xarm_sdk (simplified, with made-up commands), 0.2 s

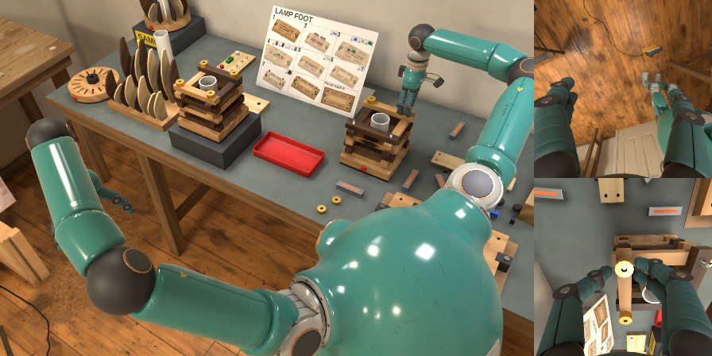R 451 -485 188, 0 0 -100, -43 90 0, 30, tips 0 -24 145, 12 23 147, -12 23 147. L 401 457 359, 0 -1 -100, 0 -100 1, 126, tips 0 75 145, 12 -74 147, -12 -74 147. Base. Camera -316 449 1112, 60 -34 -73, -53 -84 -5
right.set_servo_cartesian([450.8, -485.2, 188.1, -179.9, 0.0, -154.6])
right.set_gripper_position(200)
right.move_thumb(0.0, -23.9, 145.4)
right.move_index(11.5, 22.9, 146.5)
right.move_middle(-11.5, 22.7, 146.9)
left.set_servo_cartesian([401.0, 457.4, 359.0, 179.6, -0.3, 0.1])
left.set_gripper_position(850)
left.move_thumb(0.0, 75.1, 145.4)
left.move_index(11.5, -74.1, 146.5)
left.move_middle(-11.5, -74.1, 146.5)
base.move(0.0, 0.0, 0.0)

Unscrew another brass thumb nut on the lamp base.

right.set_servo_cartesian([449.5, -485.3, 187.1, -179.9, -0.1, -183.5])
right.move_thumb(0.0, -23.1, 145.3)
right.move_index(11.5, 22.7, 146.5)
right.move_middle(-11.5, 22.8, 146.9)
left.set_servo_cartesian([400.9, 457.4, 358.3, 179.6, -0.2, 0.1])
base.move(-0.2, 0.1, 0.0)
